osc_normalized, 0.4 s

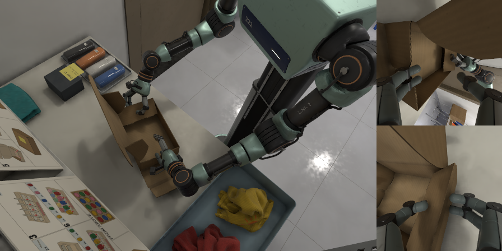R 453 -222 59, 53 40 -75, 35 -91 -24, 36, tips 0 -28 130, 12 25 130, -12 24 130. L 432 -6 108, 2 -88 -48, 1 -48 88, 68, tips 0 43 142, 12 -43 143, -12 -42 143. Base. Camera 651 416 1080, -33 -40 -86, -88 45 12

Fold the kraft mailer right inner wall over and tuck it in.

[-0.012, -0.018, -0.022, -0.199, -0.044, 0.223, 0.72, 0.000, 0.010, -0.001, 0.000, -0.013, -0.003, 0.000, -0.007, 0.000, 0.000, 0.000, 0.000, 0.000, 0.000, 0.000, -0.26, 0.000, 0.000, 0.000, 0.000, 0.004, 0.006, 0.000, 0.006, 0.002, 0.000, 0.000, 0.000]
